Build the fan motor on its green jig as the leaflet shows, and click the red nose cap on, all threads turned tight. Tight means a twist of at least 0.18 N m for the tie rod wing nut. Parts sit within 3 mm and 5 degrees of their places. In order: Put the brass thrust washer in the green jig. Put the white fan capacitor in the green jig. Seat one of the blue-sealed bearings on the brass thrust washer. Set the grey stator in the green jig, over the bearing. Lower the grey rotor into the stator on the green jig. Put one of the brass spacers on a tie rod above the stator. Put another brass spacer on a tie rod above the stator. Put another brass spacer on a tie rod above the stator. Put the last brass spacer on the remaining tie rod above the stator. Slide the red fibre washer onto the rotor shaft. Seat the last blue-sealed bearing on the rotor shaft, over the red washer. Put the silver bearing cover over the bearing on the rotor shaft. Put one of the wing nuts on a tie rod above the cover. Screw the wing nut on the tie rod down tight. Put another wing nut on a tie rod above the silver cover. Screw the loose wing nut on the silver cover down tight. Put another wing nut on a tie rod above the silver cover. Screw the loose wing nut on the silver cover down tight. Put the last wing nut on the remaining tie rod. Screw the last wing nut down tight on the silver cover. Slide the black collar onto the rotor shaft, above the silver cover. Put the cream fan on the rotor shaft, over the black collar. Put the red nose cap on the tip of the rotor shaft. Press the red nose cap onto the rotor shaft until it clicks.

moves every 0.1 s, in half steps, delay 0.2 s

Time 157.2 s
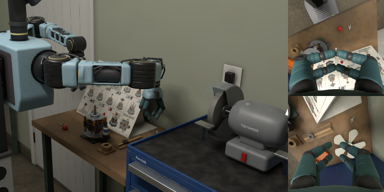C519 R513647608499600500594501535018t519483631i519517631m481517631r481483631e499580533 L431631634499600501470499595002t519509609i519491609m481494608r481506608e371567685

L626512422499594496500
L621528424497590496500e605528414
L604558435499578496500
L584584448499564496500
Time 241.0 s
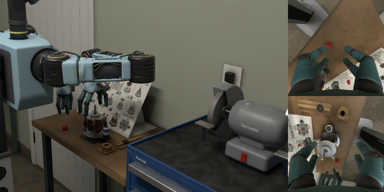C519 R451637602500600510435507424097t519444631i519557632m481557631r481443632e499576538 L412656644500600500505500600038t519527631i519473632m481473632r481527631e356576689

R548500499496566501500t500511500i500490500m500489500r500510500
R550500499496568501500t500511500i500490500m500489500r500510500
R552500499496570501500t500511500i500490500m500489500r500510500
R552500499498570502500t500512500i500490500m500489500r500510500
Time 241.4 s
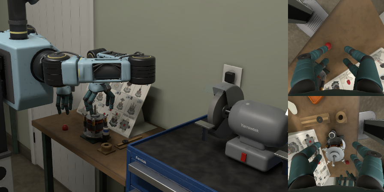C519 R458637602502600508415506448073t519457631i519546632m481545631r481454632e499576535 L412656644500600500505500600038t519527631i519473632m481473632r481527631e356576689

R552502499498572502500t500505500i500489500m500488500r500511500e499494482
R552506499498572502500t500505499i500489499m500495499r500510499e500498484
R553514501498570502500t500503499i500495499m500495499r500505499
R553524501498570502500t500501499
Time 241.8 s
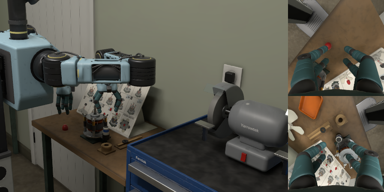C519 R467637602503600504401504485049t519470631i519535632m481533632r481465632e499577532 L412656644500600500505500600038t519527631i519473632m481473632r481527631e356576689

R553536501498570502500t500509498i500487497m500484497r500514497
R550552499498568502500t500501500i500498500m500498500r500502500
R548568499498564502500t500511498i500483496m500484496r500517496
R546580498500560502500t500497501i500504501m500506501r500496501
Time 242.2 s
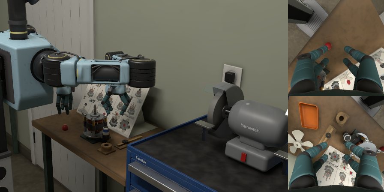C519 R476640603503600502403502525039t519473630i519528631m481527630r481472631e499578530 L412656644500600500505500600038t519527631i519473632m481473632r481527631e356576689

R542584498500556502500i500504501
R536580499500550502500m500509502e499526504
R530576498500542502500t500497501
R520566499502530502500
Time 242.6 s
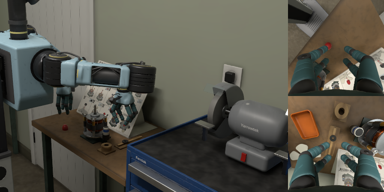C519 R484652603501600500418501557031t519476630i519523630m481522630r481478630e499583529 L412656644500600500505500600038t519527631i519473632m481473632r481527631e356576689

R512554498502518500500
R506536497
hold
hold
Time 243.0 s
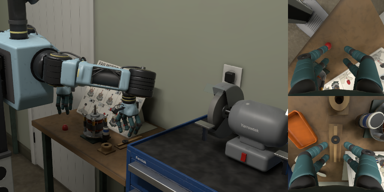C519 R488664603500600500431500572037t519473631i519526631m481527631r481474631e499587530 L412656644500600500505500600038t519527631i519473632m481473632r481527631e356576689

hold
R498498500
hold
R498506500
R498522500
R498534500498500500500
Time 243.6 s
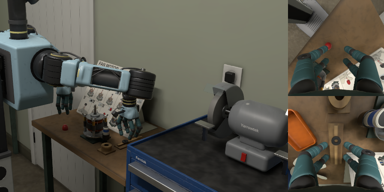C519 R489666603500600500432500573038t519473631i519527631m481527631r481473631e499588530 L412656644500600500505500600038t519527631i519473632m481473632r481527631e356576689

R498534500
R496526499
R498514498
hold
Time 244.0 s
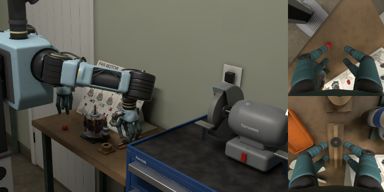C519 R489671603500600500432500573038t519473631i519527631m481527631r481473631e498590532 L412656644500600500505500600038t519527631i519473632m481473632r481527631e356576689

hold
R498500498
hold
Rt500505500i500495500m500495500r500505500
hold
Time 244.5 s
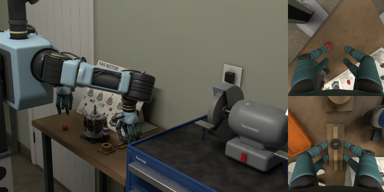C519 R489673603500600500432500573038t519473631i519527631m481527631r481473631e498591532 L412656644500600500505500600038t519527631i519473632m481473632r481527631e356576689

Rt500505500
Rt500505500i500495500m500495500r500505500
Rt500505500i500496500m500495500r500504500
Rt500503499i500496499m500496499r500504499
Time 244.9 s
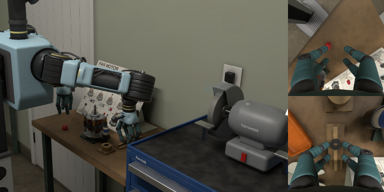C519 R489673603500600500432500573028t519478631i519522631m481522631r481478631e498591532 L412656644500600500505500600038t519527631i519473632m481473632r481527631e356576689

Rt500505498i500492498m500493498r500507498
Rt500505497i500490496m500493497r500508497
R498494500t500507498i500489497m500492498r500508498
R494472501500504500500
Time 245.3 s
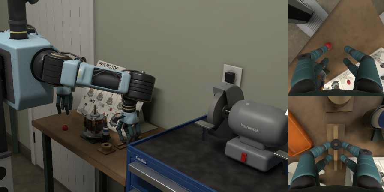C519 R489673603500600500432500573024t519481631i519520631m481517630r481483630e498591532 L412656644500600500505500600038t519527631i519473632m481473632r481527631e356576689

R488444504500508500500
R475412510500516500500m500499500r500501500
R460388516500526500500e505458509
R448374519500534500500e506452513
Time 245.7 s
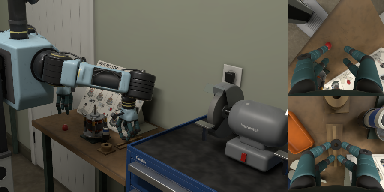C519 R488668603500600500434500575023t519481631i519520631m481510628r481490628e498590531 L412656644500600500505500600038t519527631i519473632m481473632r481527631e356576689

R441370523500540500500e504450528
R431374526500546500500
R418384532500554500500
R402410538498566502500
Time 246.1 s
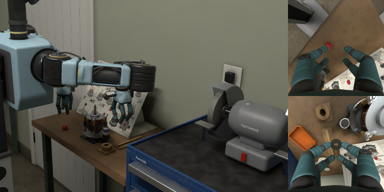C519 R480648607500600500449500586023t519481631i519520631m481510628r481490628e499583533 L412656644500600500505500600038t519527631i519473632m481473632r481527631e356576689

R391438544498572502500
R397468541498568502500
R414490534500556500500
R444500520500538500500
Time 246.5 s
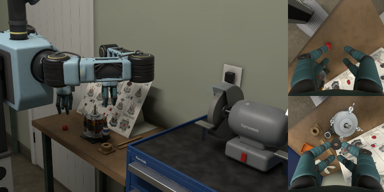C519 R465634613500600499483501599023t519481631i519520631m481510628r481490628e499577543 L412656644500600500505500600038t519527631i519473632m481473632r481527631e356576689

hold
hold
R498500498
R500500498502500502500
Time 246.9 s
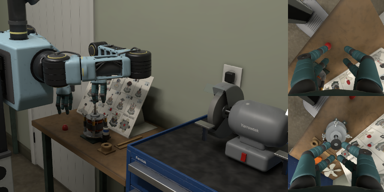C519 R456633617501600499504501600023t519481631i519520631m481510628r481490628e497576553 L412656644500600500505500600038t519527631i519473632m481473632r481527631e356576689

hold
hold
hold
R497508496
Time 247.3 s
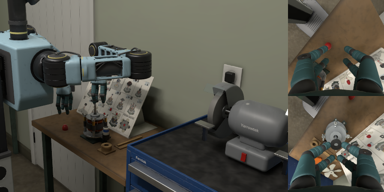C519 R456633617500600500504500600023t519481631i519520631m481510628r481490628e497577552 L412656644500600500505500600038t519527631i519473632m481473632r481527631e355576689

R497518496
R497524496
R497528496
R497534496e499508504
R498540498
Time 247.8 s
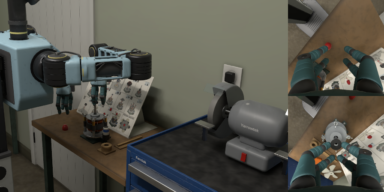C519 R455636617500600500504500600023t519481631i519520631m481510628r481490628e497578552 L412656644500600500505500600038t519527631i519473632m481473632r481527631e355576689

R500544498
R500544498
R500532498500500500500
hold
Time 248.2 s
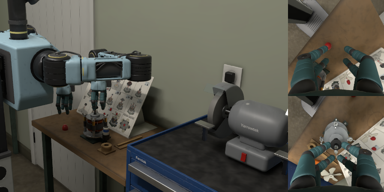C519 R455642617500600500504500600023t519481631i519520631m481510628r481490628e497580553 L412656644500600500505500600038t519527631i519473632m481473632r481527631e356576689

R498506498
hold
hold
hold
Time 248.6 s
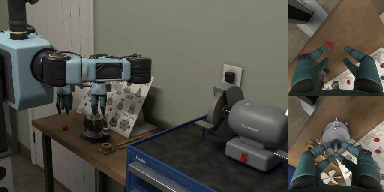C519 R455646617500600500504500600023t519481631i519520631m481510628r481490628e497582553 L412656644500600500505500600038t519527631i519473632m481473632r481527631e356576689

R500498498t500503499i500494498
R500496498t500499500i500499500
Rt500498500i500502500m500502500r500498500
R500492498t500496500i500504500m500505500r500495500
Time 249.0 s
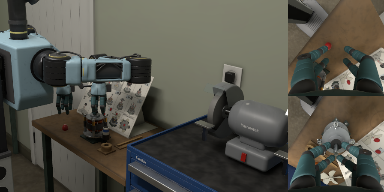C519 R455646617500600500504500600023t519481631i519520631m481510628r481490628e496582553 L412656644500600500505500600038t519527631i519473632m481473632r481527631e356576689

R498474498t500492500i500509500m500512501r500488501
R500454498m500513502r500487502
R508444497500496500500t500496500i500504500m500512502r500488502
R521448493500488500500r500492502
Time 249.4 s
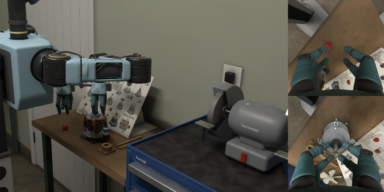C519 R455645617500600500504500600031t519476631i519524631m481515628r481486628e497581553 L412656644500600500505500600038t519527631i519473632m481473632r481527631e356576689

R553476486500474500500i500499500m500505501
R584506482500460500500
R610530476500448500500
R622542475500442500500r500499500
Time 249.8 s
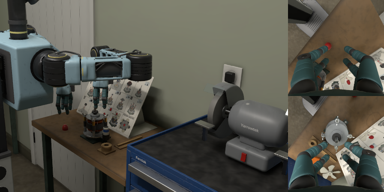C519 R459637616500600500498500600040t519472631i519528631m481526630r481474631e497578550 L412656644500600500505500600038t519527631i519473632m481473632r481527631e356576689

R625546472500440498500e506510443
R625548472500440498500
R626546474500440498500
R628546474500440498500
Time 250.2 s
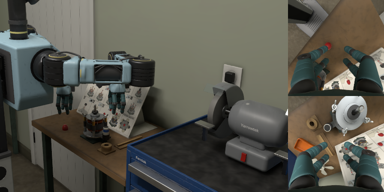C519 R480644612499600500464500593039t519472631i519528631m481527631r481473631e499581537 L412656644500600500505500600038t519527631i519473632m481473632r481527631e356576689

R628546474502440498500
R627546472502440498500
R626546474502438498500
R625546472500438498500
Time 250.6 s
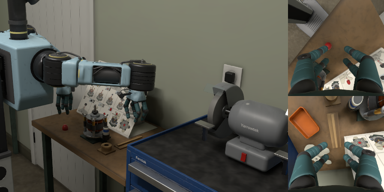C519 R501651608499600500435500576039t519472631i519528631m481527631r481473631e499583532 L412656644500600500505500600038t519527631i519473632m481473632r481527631e355576689

R624546474500440498500
R616546476500444498500e497514525
R586548482502458498500
R555548488502472498500
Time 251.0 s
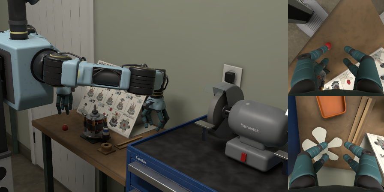C519 R519658605499600500416499554039t519472631i519528631m481527631r481473631e499586533 L412656644500600500505500600038t519527631i519473632m481473632r481527631e355576689

R525536494
hold
hold
R498500500500500498500
